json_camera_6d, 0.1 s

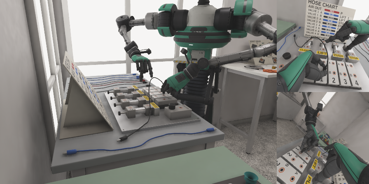R 38 -73 949, 11 99 -9, 42 -13 -90, 72, tips 15 -12 123, 15 105 124, 6 44 75, -10 40 66, -21 39 60. L 132 -13 944, -35 49 80, 79 -31 53, 1, tips 13 -36 125, 16 -59 127, 6 -45 63, -10 -43 56, -22 -42 51. Base. Camera 365, 0 -95 -31
{"right": {"position": [0.038, -0.073, 0.949], "rotation": [0.901, -0.064, 0.430, 0.420, -0.130, -0.898], "gripper": 0.072, "thumb": [0.015, -0.012, 0.123], "index": [0.015, 0.105, 0.124], "middle": [0.006, 0.044, 0.075], "ring": [-0.010, 0.040, 0.066], "little": [-0.021, 0.039, 0.060]}, "left": {"position": [0.132, -0.013, 0.944], "rotation": [-0.509, -0.815, 0.277, 0.786, -0.309, 0.535], "gripper": 0.001, "thumb": [0.013, -0.036, 0.125], "index": [0.016, -0.059, 0.127], "middle": [0.006, -0.045, 0.063], "ring": [-0.010, -0.043, 0.056], "little": [-0.022, -0.042, 0.051]}, "base": [0.000, 0.000, 0.000]}

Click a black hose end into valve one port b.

{"right": {"position": [0.038, -0.073, 0.949], "rotation": [0.900, -0.064, 0.430, 0.420, -0.130, -0.898], "gripper": 0.072, "thumb": [0.015, -0.012, 0.123], "index": [0.015, 0.106, 0.124], "middle": [0.006, 0.044, 0.075], "ring": [-0.010, 0.040, 0.066], "little": [-0.021, 0.039, 0.060]}, "left": {"position": [0.133, -0.012, 0.944], "rotation": [-0.508, -0.816, 0.276, 0.787, -0.309, 0.535], "gripper": 0.000, "thumb": [0.016, -0.057, 0.117], "index": [0.019, -0.039, 0.119], "middle": [0.006, -0.045, 0.063], "ring": [-0.010, -0.042, 0.056], "little": [-0.022, -0.042, 0.051]}, "base": [0.000, 0.000, 0.000]}
